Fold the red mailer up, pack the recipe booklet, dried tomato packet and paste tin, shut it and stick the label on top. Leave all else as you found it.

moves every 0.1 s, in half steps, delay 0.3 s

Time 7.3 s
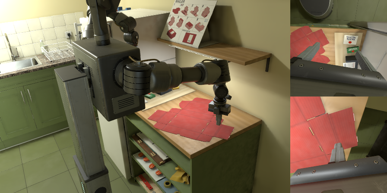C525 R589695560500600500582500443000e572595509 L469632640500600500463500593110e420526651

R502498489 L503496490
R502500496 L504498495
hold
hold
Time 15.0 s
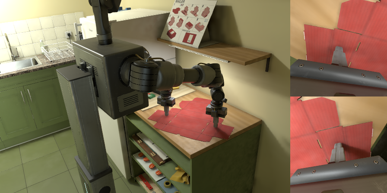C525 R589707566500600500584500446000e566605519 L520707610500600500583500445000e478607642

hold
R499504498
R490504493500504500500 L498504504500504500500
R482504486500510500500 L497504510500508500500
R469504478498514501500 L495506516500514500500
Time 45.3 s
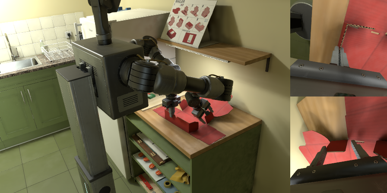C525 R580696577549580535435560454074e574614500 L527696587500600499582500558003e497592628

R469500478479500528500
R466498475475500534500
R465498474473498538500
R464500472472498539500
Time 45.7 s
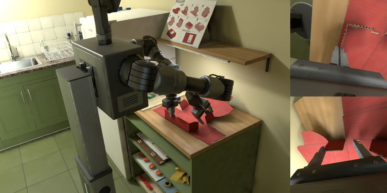C525 R578695575542586530430552451085e574613500 L527696587500600499582500558003e497592628

R463504470470498540500e495472534
R462506469468500541509e493466538
R460510467470500540500e493466538
R462514469472500536500e491474532
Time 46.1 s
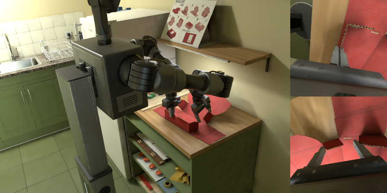C525 R573691572523596518422529445084e574608504 L526696587500600500582500558003e497592628

R470520473479500528500e492484523
R475524474482500523500e494494515
R480528477486500518500e494498509
R485530484488500514483e493502510
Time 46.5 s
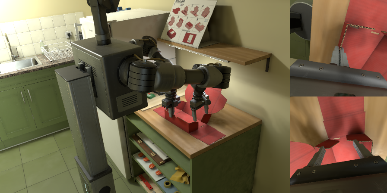C525 R566689567506600505419507442085e574601508 L526696587501600500582499557003e497592628

R494530492e491504512
R504530505495500506500
R509526508
hold
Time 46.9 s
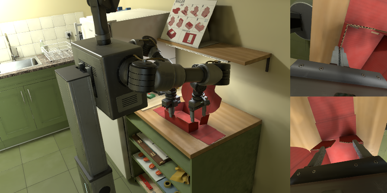C525 R562690564501600501419501441075e574599509 L526696587501600500582499557003e497592628

hold
R502518499
R500516497495502504496e496498505
R499518496
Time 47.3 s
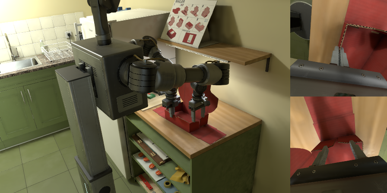C525 R563691565500600501419501441066e573599510 L527696587501600500581499558003e497592627

R499518496
L498510504
R500516497
hold
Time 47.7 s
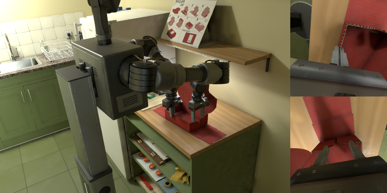C525 R562691565500600500419500442061e573599511 L527696587501600500581499558003e497592627

hold
L498510504500498503522
hold
hold
hold
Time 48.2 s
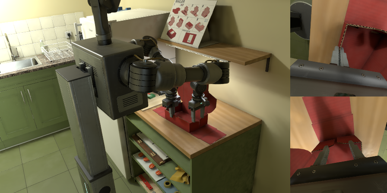C525 R562691565499600500419499442061e573599511 L527696587501600500581499558003e497592627

L503502500500500500500
hold
L501476502500502500505
L501430504e498440514
L491412532500518500493e484418532
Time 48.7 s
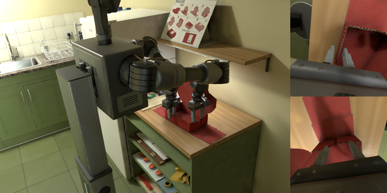C525 R562691565499600499419499442061e573599511 L526697587500600500581500559025e497592627

L474440575500548500500
L458478614498572501486
L453498630498582501500
L453500630500584500494e414484579
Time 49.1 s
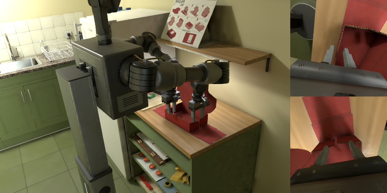C525 R562691564499600499419499442061e573598511 L525685590501600500585499552024e494581633

L455502626500584500500e408500574
R502516499501500502500 L462516619500586500500e416514561
L473538610500586500500e432530543
L478560604500588500497e446552531
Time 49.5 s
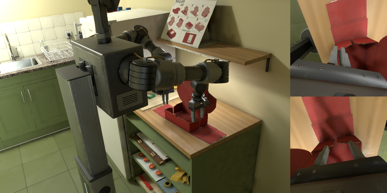C525 R562691565499600499419499442061e573598511 L516684614501600500600499502009e477577648

L482570599500588500500e454556522
L483564590502580499495e462548516
L485554576502568499500e470540510
L493546550502548499500e482540503
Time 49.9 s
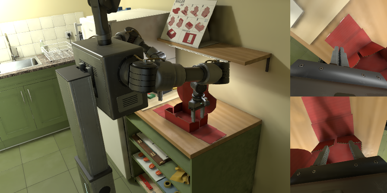C525 R562691565499600500419499442061e574599510 L510691635500600499585500448002e466585656

L504542519
L509536496500508500500
hold
hold
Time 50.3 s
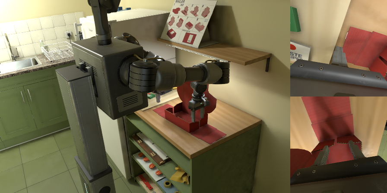C525 R562691565499600499419499442061e573598511 L507701648500600499558499418000e462593656

hold
hold
hold
L504502502
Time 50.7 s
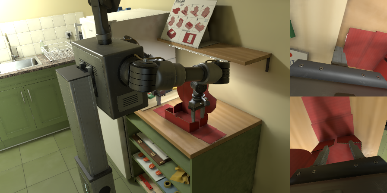C525 R562691565499600500419499442061e573599511 L508704647500600499556500417000e463594655

L505504504
hold
L503502500
hold
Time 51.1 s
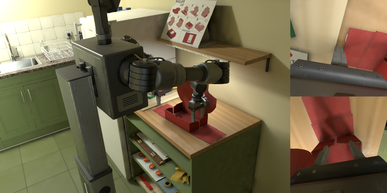C525 R562691565499600500419499442061e573599511 L508705647500600500557500418000e463594655

hold
L500510497
L500518493500498500500
L500520493
L502516496
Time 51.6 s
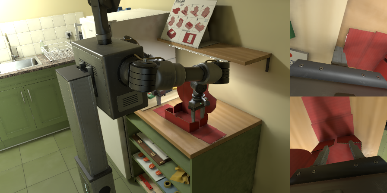C525 R562691565499600500419499442061e573599511 L508705647500600500557499418000e463595655

L505512496
L507508492
L508504491
L508502491
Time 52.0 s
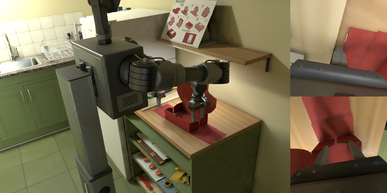C525 R562691565499600500419499442061e573598511 L508708646500600500557500418000e464597654

L508502494
L508498494
L508488494
L508478491
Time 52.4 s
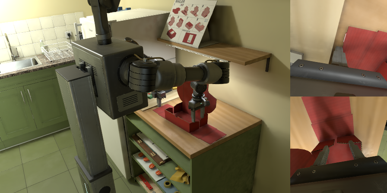C525 R562691565499600499419499442061e573599511 L509708645500600500557500418000e465597654

L510470490
L512468489
L514466485492500496500
L517466482486500491500
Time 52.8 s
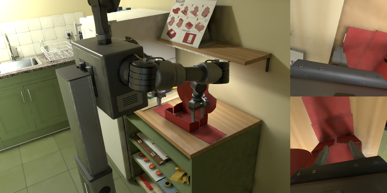C525 R562691565499600499419499442061e573598511 L509705644500600500557500418000e465595655

L519466478480500487500
L520470477479500486500
L522474473479502486500
L521484474482502486500
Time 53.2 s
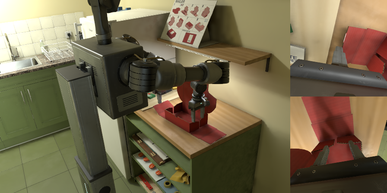C525 R562691565499600499419499442061e573598511 L510698642504600494558493419000e461591657

L521510474488500491500
L521536474
L517538482497500500500
hold
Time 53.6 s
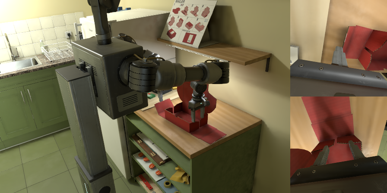C525 R562691565499600499419499442061e573599511 L513695638512598484556480420000e456591659

L506506498
hold
hold
L510482487502500496500
